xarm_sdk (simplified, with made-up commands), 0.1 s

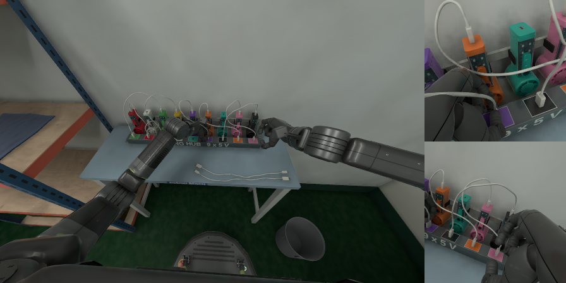R 451 -155 189, 23 37 -90, 97 0 24, 13, tips 18 27 107, 18 66 108, 6 43 74, -10 40 66, -21 39 60. L 574 51 56, 4 -47 -88, -100 0 -5, 0, tips 19 -38 104, 19 -57 107, 6 -43 74, -10 -40 66, -21 -39 60. Base. Camera 88 3 580, 65 4 -76, 5 -100 0
right.set_servo_cartesian([451.4, -154.6, 189.2, 164.8, -21.1, 95.6])
right.set_gripper_position(113)
right.move_thumb(17.5, 27.1, 106.7)
right.move_index(17.9, 66.4, 107.7)
right.move_middle(6.3, 43.4, 74.2)
right.move_ring(-9.6, 40.0, 65.8)
right.move_little(-21.2, 39.1, 59.9)
left.set_servo_cartesian([573.8, 51.5, 56.2, -177.0, -28.3, -91.6])
left.set_gripper_position(0)
left.move_thumb(18.5, -37.9, 104.3)
left.move_index(18.8, -56.6, 106.7)
left.move_middle(6.0, -43.3, 74.4)
left.move_ring(-10.0, -40.2, 66.1)
left.move_little(-21.5, -39.2, 60.0)
base.move(0.0, 0.0, 0.0)

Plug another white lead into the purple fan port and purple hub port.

right.set_servo_cartesian([451.7, -154.5, 189.1, 164.9, -21.1, 95.5])
right.set_gripper_position(115)
right.move_thumb(17.5, 26.9, 106.7)
right.move_index(17.9, 66.5, 107.6)
right.move_middle(6.3, 43.4, 74.3)
right.move_ring(-9.6, 39.9, 65.8)
right.move_little(-21.0, 39.1, 60.1)
left.set_servo_cartesian([572.4, 51.3, 44.9, -177.9, -27.9, -91.2])
left.set_gripper_position(17)
left.move_thumb(16.5, -32.5, 108.5)
left.move_index(17.7, -61.2, 108.8)
left.move_middle(5.9, -43.3, 74.8)
left.move_ring(-10.0, -40.2, 65.7)
left.move_little(-21.2, -39.2, 60.3)
base.move(0.0, 0.1, 0.0)
